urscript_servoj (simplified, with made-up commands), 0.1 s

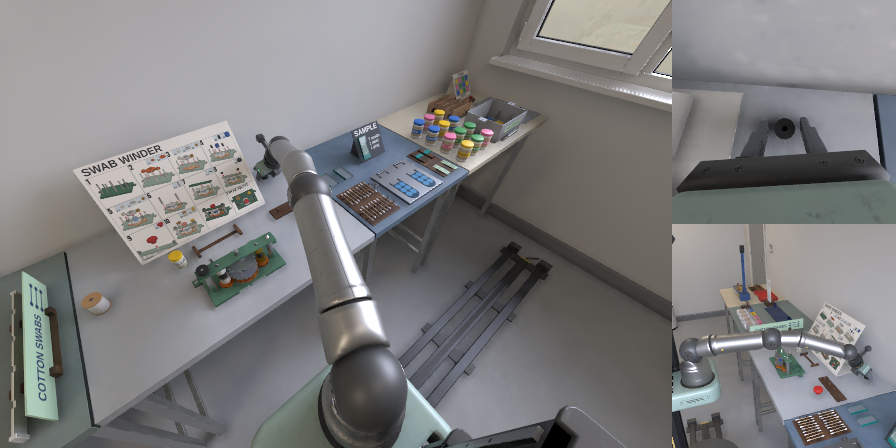R joints 24 75 11 34 15 40 -43, 857 -237 19, 61 11 -79, 18 -98 0, 45. Torso joints 443. Base. Camera -6 99 675, 53 -43 -73, -64 -77 0
servoj([0.4197, 1.3125, 0.1934, 0.5939, 0.2617, 0.6929, -0.7568])
rq_move(151)
set_torso([0.443])
set_base([0.000, 0.000, 0.0000])

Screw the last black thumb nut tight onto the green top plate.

servoj([0.4236, 1.3109, 0.1993, 0.5982, 0.2659, 0.6901, -0.7617])
rq_move(205)
